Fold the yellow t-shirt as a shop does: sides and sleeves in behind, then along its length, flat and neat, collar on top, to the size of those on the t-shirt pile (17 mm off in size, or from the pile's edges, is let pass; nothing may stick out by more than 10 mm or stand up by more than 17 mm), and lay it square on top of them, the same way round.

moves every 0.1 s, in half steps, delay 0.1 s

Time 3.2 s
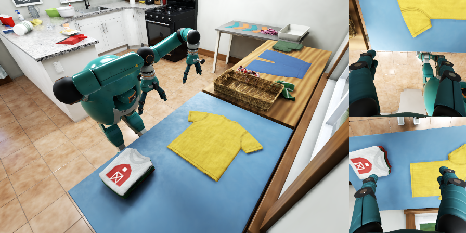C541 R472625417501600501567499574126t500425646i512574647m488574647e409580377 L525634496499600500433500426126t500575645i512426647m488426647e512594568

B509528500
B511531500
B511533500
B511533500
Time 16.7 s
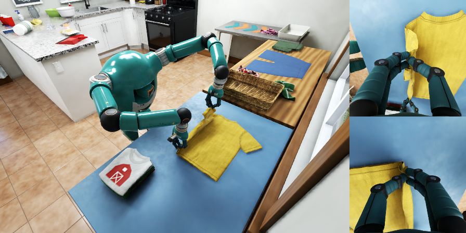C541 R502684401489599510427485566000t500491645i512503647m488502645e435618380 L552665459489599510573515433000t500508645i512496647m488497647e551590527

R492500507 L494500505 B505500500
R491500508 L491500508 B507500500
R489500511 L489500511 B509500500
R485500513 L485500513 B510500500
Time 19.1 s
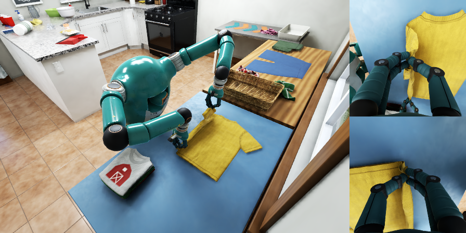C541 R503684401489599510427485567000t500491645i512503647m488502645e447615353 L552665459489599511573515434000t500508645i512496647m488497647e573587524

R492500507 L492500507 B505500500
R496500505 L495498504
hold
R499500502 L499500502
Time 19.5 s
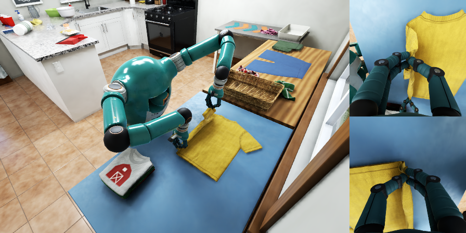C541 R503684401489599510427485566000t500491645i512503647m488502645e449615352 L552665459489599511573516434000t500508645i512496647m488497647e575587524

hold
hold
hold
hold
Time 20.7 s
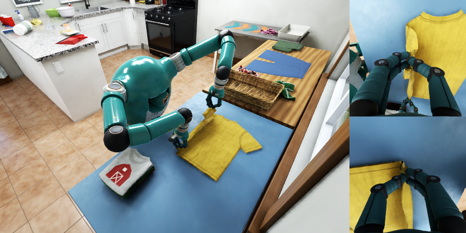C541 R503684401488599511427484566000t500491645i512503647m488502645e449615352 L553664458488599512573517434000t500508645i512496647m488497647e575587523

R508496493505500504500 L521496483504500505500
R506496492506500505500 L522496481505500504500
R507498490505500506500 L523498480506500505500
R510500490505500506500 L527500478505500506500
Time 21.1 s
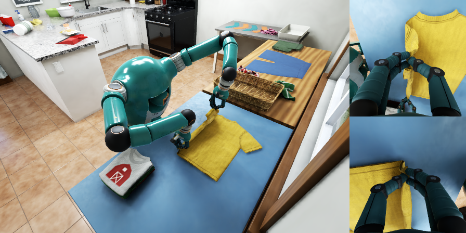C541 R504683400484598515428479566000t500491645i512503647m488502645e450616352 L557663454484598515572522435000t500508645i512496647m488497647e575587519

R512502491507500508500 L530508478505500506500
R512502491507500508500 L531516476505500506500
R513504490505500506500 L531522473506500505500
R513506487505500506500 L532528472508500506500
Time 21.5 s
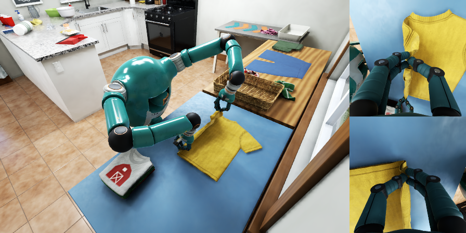C541 R506683398479596519429472564000t500491645i512503647m488502645e452617353 L563664449479596519571528436000t500508645i512496647m488497647e576590512

R511508489507500508500 L532532474507500508500
R512510491507500508500 L531534476505500506500
R512510491505500506500 L529536475506500505500
R509512492505500506500 L528538476506500505500e498526453
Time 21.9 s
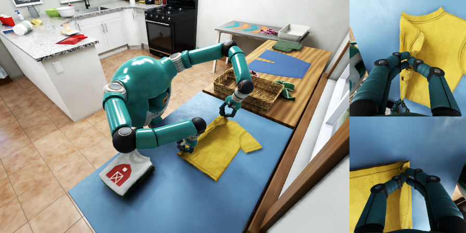C541 R509684396474594524431465563000t500491645i512503647m488502645e455620354 L570671444474594523569535437000t500508645i512496647m488497647e577595503

R509512492506500505500 L525540477505500506500e497528458
R509512492506500505500 L523538480505500506500
R509512492504500505500 L519536485505500504500
R505514494504500505500 L517536488505500504500
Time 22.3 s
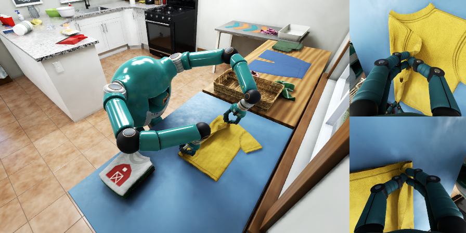C541 R511686394470591528432459561000t500491645i512503647m488502645e458622355 L575679439469591527567541439000t500508645i512496647m488496647e577602493

R504512495504500505500 L514530488505500504500
R504510495504500505500 L512528491503500502500
R505510496503500502500 L510524493503500502500
R504508498503500502500 L506520495503500502500
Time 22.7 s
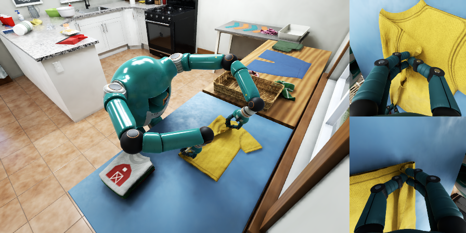C541 R512689393466589530434455560000t500491645i512503647m488502645e460625357 L578686436467589530566545440000t500508645i512496647m488496647e576609487

R501506498 L502512497
hold
R500500500
hold
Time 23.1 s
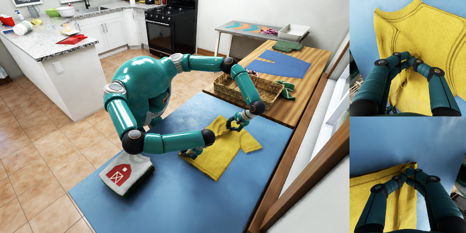C541 R513690392465588532434453559000t500491645i512503647m488502645e461626357 L579689436466588532566547441000t500508645i512496647m488496647e576611484

hold
hold
hold
R502498501
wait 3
R496498502 L496490505
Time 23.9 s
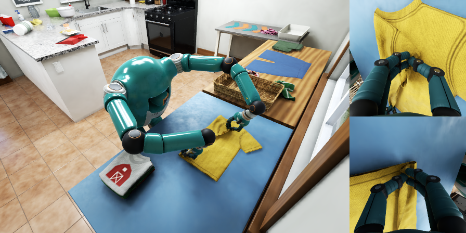C541 R513690393465588531434453559000t500491645i512503647m488502645e461626357 L579689436466589531566547441000t500508645i512496647m488496647e576611484

R495494504498500499500 L491478508498500499500
R494492505497500498500 L487470510497500498500
R495490506496500495500 L483468512495500496500
R494490505496500495500 L481466515495500496500
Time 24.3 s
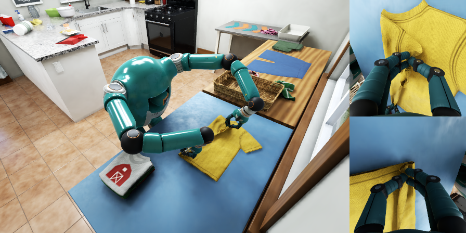C541 R512689393467589530434455560000t500491645i512503647m488502645e460625357 L577684437467589530566545440000t500508645i512496647m488496647e576608488

R492490507495500496500 L478466519495500496500
R490492510495500496500e491484496 L475464519495500496500
R490490510495500494500 L474464521495500494500
R488490509493500492500 L471462525493500492500
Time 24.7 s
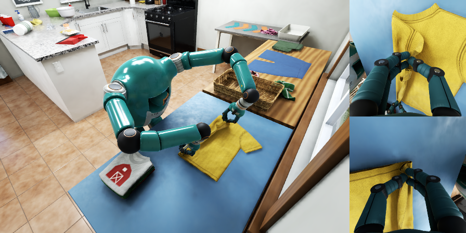C541 R510687395470591527432460561000t500491645i512503647m488502645e458622355 L573676441470592527568540438000t500508645i512496647m488497647e577601496

R489490511492500491500 L468460528492500491500e497458550
R487490513492500491500 L465462529492500491500
R486490512493500490500 L462468529492500491500
R486494512493500490500 L463476532492500491500
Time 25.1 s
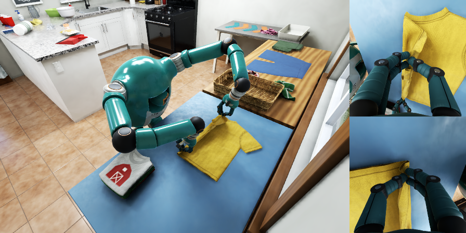C541 R507685398477595521429469564000t500491645i512503647m488502645e453619353 L565668448478595521571530436000t500508645i512496647m488497647e577591509

R486498512490500490500 L463484532490500490500
R486500512490500490500 L460490532490500493500
R486500512492500491500 L460494532490500493500
R487502513492500491500 L465496529492500491500
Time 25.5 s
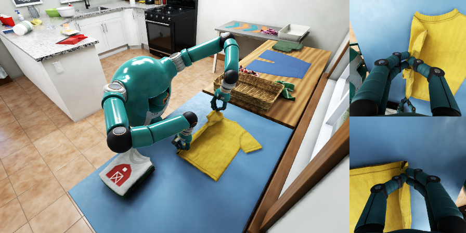C541 R505684400484598515428478566000t500491645i512503647m488502645e451617353 L558665454484598515572522434000t500508645i512496647m488497647e576589517

R487504513492500491500 L471498525493500492500
R487506510493500492500 L475504519495500494500e495490524
R488508509495500494500e497494500 L479512517495500494500
R491510508495500496500 L483518515495500496500
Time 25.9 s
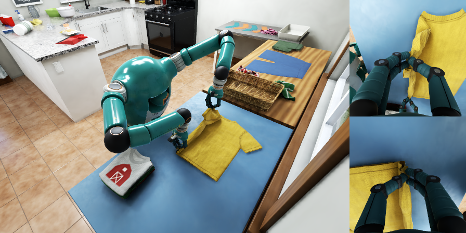C541 R502686402490599509427486567000t500491645i512503647m488502645e449616352 L552666459490599509573514433000t500508645i512496647m488497647e575587524

R495510506497500498500 L490518510497500498500
R498506503500500500500 L500512500500500500500
R502502497503500502500 L510504490503500502500
R505500494506500505500 L518502483505500506500
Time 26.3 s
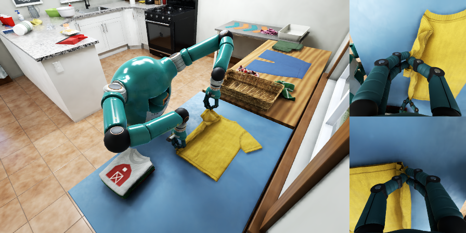C541 R501687403491599508426488567000t500491645i512503647m488502645e449616352 L550669460491599508574512433000t500508645i512496647m488497647e575588526

R505500494507500508500 L521502483505500506500
R506500495507500508500 L523502483505500506500
R508500493507500508500 L525502481507500508500
R508500493507500508500 L526504479508500506500
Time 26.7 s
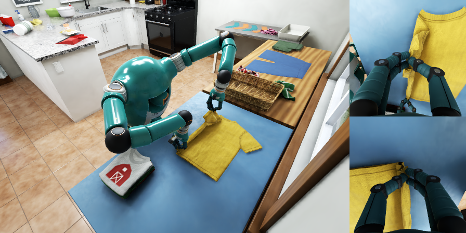C541 R503687402485598513427480566000t500491645i512503647m488502645e450617352 L555669456485598513573520434000t500508645i512496647m488497647e576589520

R508500493507500508500 L524506478508500506500
R509502492507500508500 L525512477507500508500
R509504492507500508500 L528520476508500509500
R509506492507500508500 L528528476508500509500e504516458
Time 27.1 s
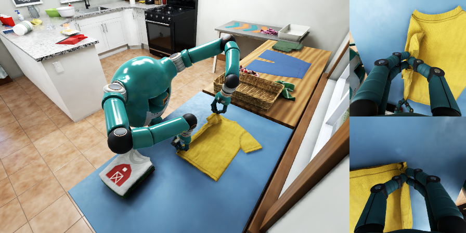C541 R504687400480596518429474565000t500491645i512503647m488502645e451618353 L560671452480596518572526435000t500508645i512496647m488497647e577591515

R509506492508500509500 L527532478507500508500e503518457
R508506493508500509500 L526534479507500508500
R506506495507500508500 L525534481508500506500
R508504493507500508500 L522528481508500506500
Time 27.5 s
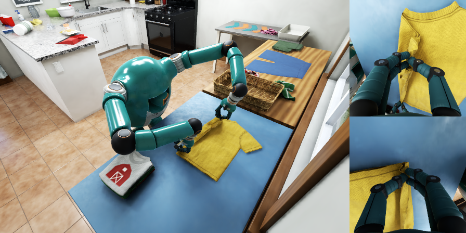C541 R506688399474594523431465563000t500491645i512503647m488502645e453621353 L566678447474594523569535437000t500508645i512496647m488497647e578596506

R506506495507500508500 L519528485507500508500
R505506496505500506500 L518528486505500506500
R505506496505500506500 L517526488506500505500
R504506495505500506500 L514524488505500504500
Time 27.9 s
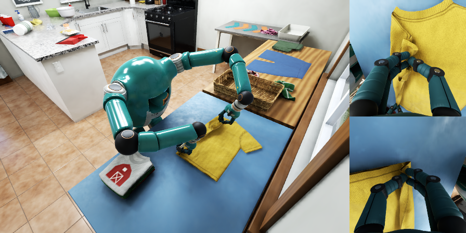C541 R507689398469591528432459561000t500491645i512503647m488502645e456623354 L570684444469591528567541439000t500508645i512496647m488497647e578601498

R504506495506500505500 L513524490504500505500
R502504497505500504500 L510520490504500505500
R502504497502500504500 L509518492505500504500
L505510496
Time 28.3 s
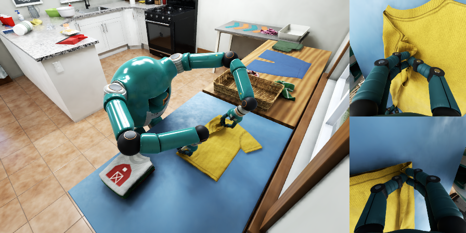C541 R508690397466589531434454560000t500491645i512503647m488502645e457625355 L572689442466589531566546440000t500508645i512496647m488497647e578607493

R500500500502500501500
L500500500
R500500500
hold
hold
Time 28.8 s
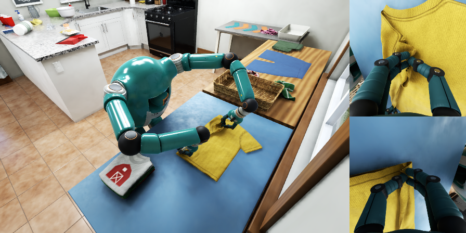C541 R508691397465588532435453559000t500491645i512503647m488502645e458625355 L572689441466589531566547441000t500508645i512496647m488497647e578608491

hold
R499496502497500498500 L495484504498500499500
R498494503496500495500 L490468510495500496500
R496492505495500494500e492482497 L485458513494500495500
R495492504493500492500 L481456515493500492500
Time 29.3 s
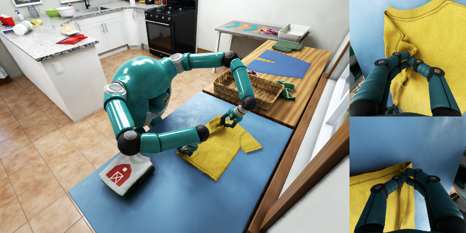C541 R507690397467590530434456560000t500491645i512503647m488502645e457623355 L571685443467590530567544440000t500508645i512496647m488497647e578603496

R494490505493500492500 L479456517493500492500
R492492507493500492500 L476458522493500492500
R492490507492500491500 L472458524492500491500
R491492508489500489500 L467460527490500490500
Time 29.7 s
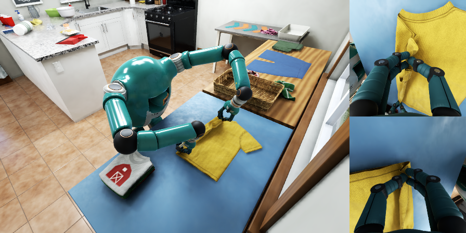C541 R506688398472592526432462562000t500491645i512503647m488502645e455621354 L567677446472593526569538438000t500508645i512496647m488497647e578597503

R490492510488500486500 L461460531489500489500e492462557
R487492510488500486500 L456462534487500487500e490462563
R487492510488500486500 L454470538485500486500e490472563
R489494511487500487500 L452480539487500487500e489478560
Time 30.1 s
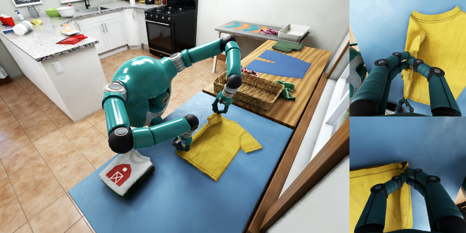C541 R504687400481597518428474565000t500491645i512503647m488502645e451618353 L559669452481597517571526435000t500508645i512496647m488497647e576590515

R487500513487500487500 L454494540489500489500
R486500512489500489500 L455504539490500490500
R487502510490500490500 L454512538490500490500
R487504510490498490500 L455518536490500490500
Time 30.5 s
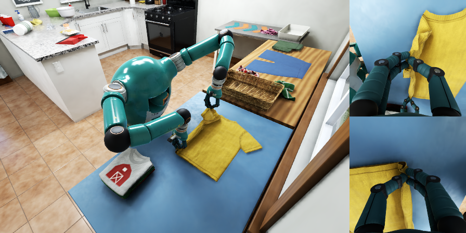C541 R502686402490599508427487567000t500491645i512503647m488502645e449616352 L550667461490599508573513433000t500508645i512496647m488497647e574587526

R487504510493498490500 L460520532492500491500
R490504510494500491500 L465522529495500494500e497494510
R491506508 L474518521497500498500e484466495
R492508507497500498500 L488510509e482458491
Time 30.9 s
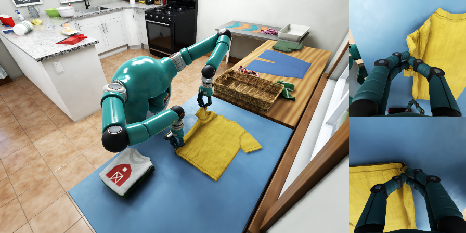C541 R499687404498600503426497567000t500491645i512503647m488502645e447615352 L541671468497600502574503433000t500508645i512496647m488497647e574587531

R494506505
hold
hold
hold
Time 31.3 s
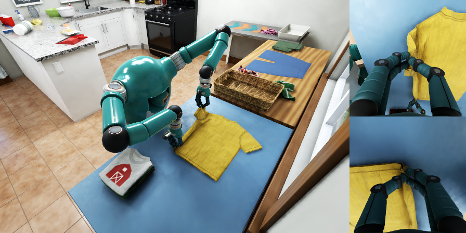C541 R498688405499600501426499567000t500491645i512503647m488502645e447615352 L540672469498600502574503433000t500508645i512496647m488497647e571581530

hold
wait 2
R502498497 L506494495
R504496495503500502500 L513488490502500501500e502506501
R505496494504500505500 L518484486503498502500e503508500
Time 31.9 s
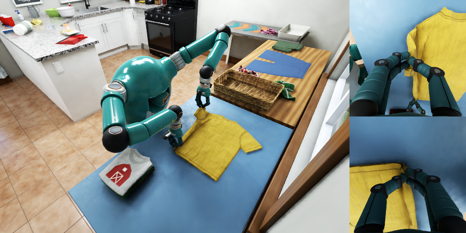C541 R498688405499600501426498567000t500491645i512503647m488502645e447615352 L540672469498600502574503433000t500508645i512496647m488497647e571581530

R505496494504500505500 L519486485505500504500e505508496
R508494493504500505500 L521486483505500504500
R508496493504502505500 L521488483505500504500
R508496493505500506500 L522488481505500504500
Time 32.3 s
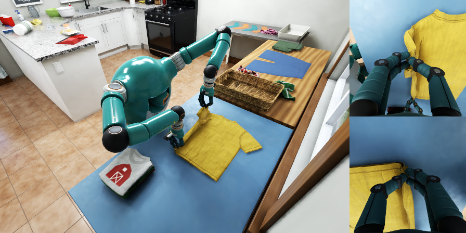C541 R499687404495600504426494567000t500491645i512503647m488502645e448615352 L544669466495600505574507433000t500508645i512496647m488497647e572583529

R508496493506500505500 L525490481506500505500
R509498492506500505500 L526492479505500506500
R510498490505500506500 L526492479505500506500
R510498490507500508500 L526494479505500506500
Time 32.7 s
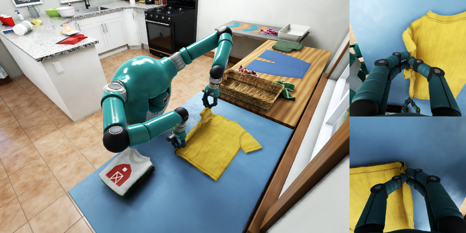C541 R501686403491599508426488567000t500491645i512503647m488502645e448615352 L549666462491599509574512433000t500508645i512496647m488497647e573583526

R509500492507500508500 L527498481508500506500
R508502493507500508500 L529506479508500506500
R509502492505500506500 L528510476505500506500
R509504492505500506500 L528516476505498506500
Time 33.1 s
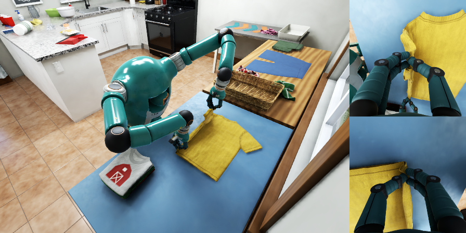C541 R503686401486598513427480566000t500491645i512503647m488502645e449617352 L555666457486598514573519434000t500508645i512496647m488497647e574584520

R508504493507500508500 L527520478507500508500
R508504493507500508500e512502504 L526522479507500508500
R509506492507500508500e510502503 L527522478508500506500e504512462
R508506493507500508500 L526526479508500506500e503514460
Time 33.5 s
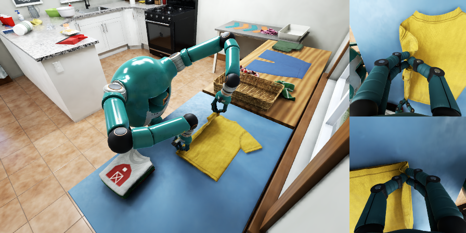C541 R505687399480596518429473565000t500491645i512503647m488502645e451618353 L560670452480596518572527435000t500508645i512496647m488497647e575587513

R506506492507500508500 L526530479505500506500e505520461
R508508493505500506500 L525532481505500506500
R506508495505500506500 L523532483506500505500
R505508494507500508500 L521530483506500505500
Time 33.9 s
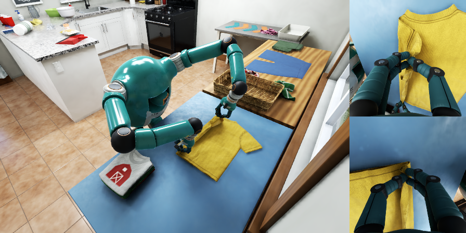C541 R506688398475594522430467563000t500491645i512503647m488502645e454619354 L566676448475594523570533437000t500508645i512496647m488497647e576591505

R505506494508500506500 L518530483505500506500
R505506496506500505500 L517528485505500506500
R505506496505500506500 L517526488505500506500
R504506495505500506500 L513524490506500505500
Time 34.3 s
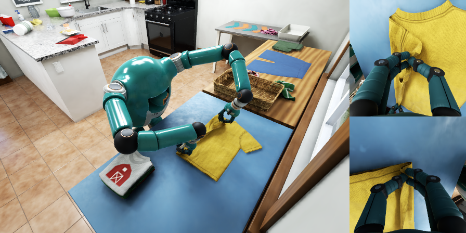C541 R507689397470591527432459561000t500491645i512503647m488502645e456622355 L570683444470592527568540439000t500508645i512496647m488497647e577599496

R504504495505500506500 L512524491506500505500
R502504497504500505500 L512522491504500505500
R504504498504500505500 L508520493504500505500
L504512495t500476486
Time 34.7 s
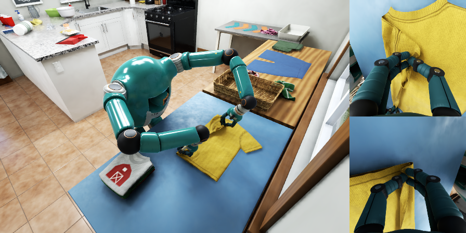C541 R508690396466589530434455560000t500491645i512503647m488502645e458623355 L572687442467589530566545440000t500508645i512496647m488497647e577603492

L501504498
hold
hold
R502500497498500496500m500484491 L504500498498500496500i500518490
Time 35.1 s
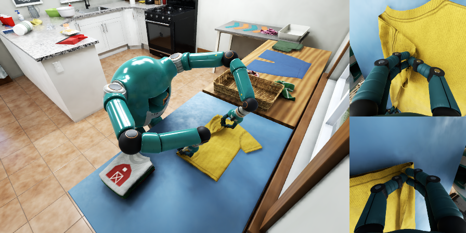C541 R508690396465588531434453559000t500491645i512503647m488502645e458624356 L573689442466589531566546441000t500508645i512496647m488497647e577605490

R505500494495500494500t500515491i500489493m500492495 L506500495495500494500t500485491i500510493m500511493
R506500495493500492500t500498498i500506498m500508500 L506500492493500492500t500502498i500494498m500494498
R506500495492500491500t500486500i500518499m500519501 L508500493493500492500t500514500i500482500m500482499
R505500494492500491500t500483501i500520500m500521501 L506500495493500492500t500517501i500480501m500480500
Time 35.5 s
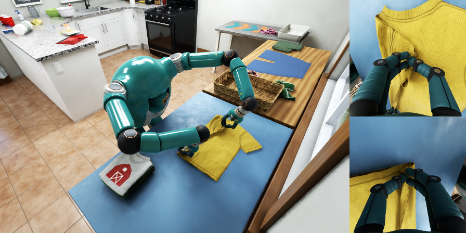C541 R509691395469591528433458561000t500491644i512504646m488504645e458623355 L574689441469591529567542439000t500508644i512495646m488495646e577604491

R506500492493500492500t500485502i500518501m500517501 L505500494492500491500t500516502m500483501
R506500495493500492500t500494501i500508501m500508501 L505500494492500491500t500507501i500493501m500492501
R506500495493500492500m500502501 L506502495492500494500
R506500495493500492500 L506502495492500494500t500499500
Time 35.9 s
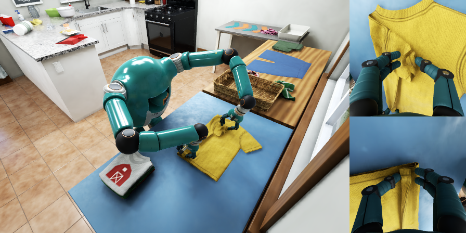C541 R511691394475594523430466563031t500475645i512524646m488524646e456622355 L575689439475594523570533437031t500525645i512477647m488476646e577602494

R506500495493500492500m500499500 L506500495493500492500t500499500m500501500
R506500495492500491500 L506500495492500491500
R508500493492500491500 L506500495492500491500
R506500495493500492500 L505500494493500492500
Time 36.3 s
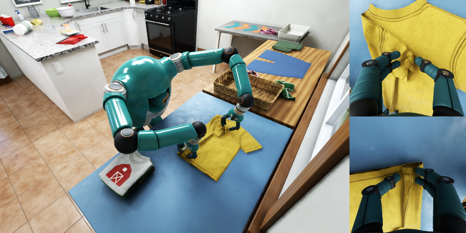C541 R512691393480596518429473564031t500476645i512524647m488523647e455621354 L577689438480596518571527435030t500524645i512477647m488477647e577600495

R506500495493500492500 L505500494495500494500
L502502497496500495500
hold
hold
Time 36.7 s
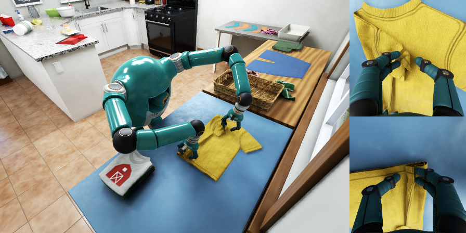C541 R513691391485598514427480566031t500476645i512523647m488523647e455620354 L578690437485598514573521435030t500524645i512477647m488477647e577599497

hold
R502502497497500498500 L504502495497500498500e497492498
R505504494495500494500e500492500 L506506492494500495500
R508504493493500492500 L507508490495500494500
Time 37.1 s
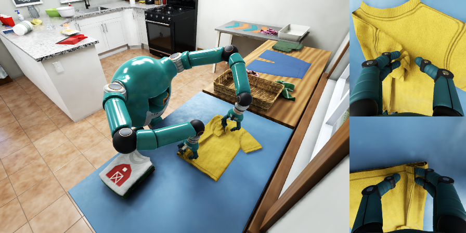C541 R514691391486598512427481566031t500476645i512523647m488523647e454620354 L579690437487598512573518434030t500524645i512477647m488477647e577598496

R508502493493500492500 L508508493495500494500
R508500493495500494500 L507508490493500492500
R506500492495500494500 L507504490493500492500
R508500493494500495500 L510502490494500495500
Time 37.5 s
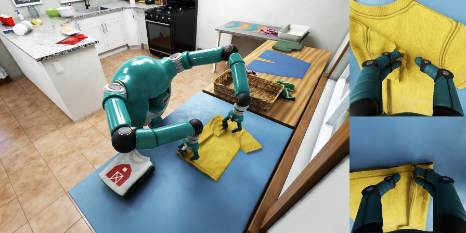C541 R515692390491599509426487566031t500476645i512524647m488523647e454619354 L580692435491599509574512434030t500524645i512477647m488477647e577598496

R508502493495500496500 L512502491
R508502493497500498500 L510502490497500498500
R509500492498500496500 L510500490498500496500
R509500492498500496500 L511500489498500496500
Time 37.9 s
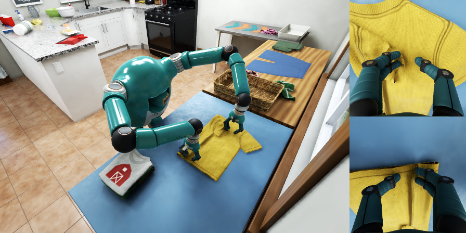C541 R517692388494600505426492567030t500476645i512524647m488523647e454619354 L582692433494600506574508433030t500524645i512477647m488477647e577599496

R508500493497500498500 L513500490498500496500
R508500493497500498500 L513502490497500498500
R508500493497500498500 L513500490495500496500
R508500493498500496500 L511500489
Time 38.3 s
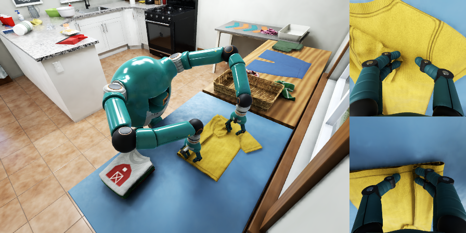C541 R519692387496600503426495567030t500476645i512524647m488523647e454618354 L585692430496600504574505433030t500524645i512477647m488477647e577599495

R510500493498500496500 L511500489498500496500
R509500492497500498500 L511502489498500496500
R509500492497500498500 L514500488497500498500
R510500490497500498500 L514500488497500498500
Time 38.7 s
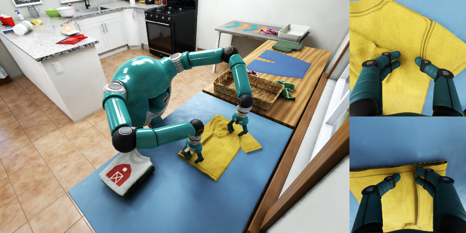C541 R521692385498600501426498567030t500476645i512524647m488523647e455619354 L587692428499600502574502433030t500524645i512477647m488477647e577600494

R513498490497500498500 L513498490
R513494490 L513494487498500499500
R514492488 L513492487
R513488487 L514488488
